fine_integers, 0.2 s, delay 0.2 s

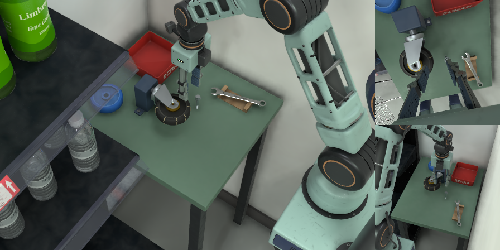R 496 -101 129, 0 0 -100, 0 -100 0, 47. Camera 5 673 1287, 30 -47 -83, -83 -56 2
49568,-10142,12931,31380,-4,5,4748

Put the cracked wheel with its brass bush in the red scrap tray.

51028,-5152,12713,31327,-1,-34,11268
